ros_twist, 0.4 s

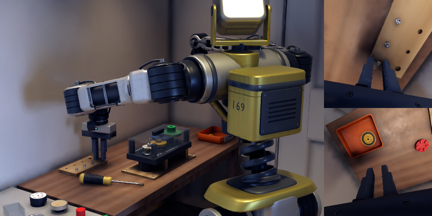R 608 -282 187, 0 0 -100, -26 97 0, 16. L 546 183 28, 0 0 -100, 82 58 0, 18. Base. Camera -969 861 600, 83 -51 -24, -52 -85 0

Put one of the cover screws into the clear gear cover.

right_twist: {linear: {x: 0.000, y: 0.000, z: 0.000}, angular: {x: 0.00, y: 0.00, z: 0.00}}
right_gripper: {position: 0.016}
left_twist: {linear: {x: 0.001, y: 0.001, z: 0.000}, angular: {x: 0.00, y: 0.00, z: 0.00}}
left_gripper: {position: 0.000}
cmd_vel: {linear: {x: 0.000, y: 0.000}, angular: {z: 0.000}}
